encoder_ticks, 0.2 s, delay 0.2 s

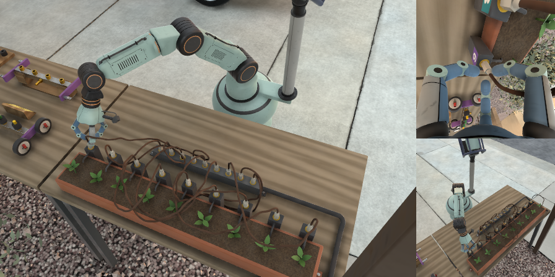R joints 33 29 60 15 61 -22, 588 -331 981, 36 -9 -93, 90 -23 37, 24, tips 0 -20 132, 18 10 132, -17 10 133. Torso joints 123. Base. Camera 1096 414 1908, -57 -30 -77, -43 90 -3
2427,2383,2726,2217,2739,1794,24,0,-20,132,18,10,132,-17,10,133,123,0,0,2048

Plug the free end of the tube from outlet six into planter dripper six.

2427,2378,2723,2216,2747,1797,24,0,-20,133,18,11,133,-17,10,133,123,0,0,2048
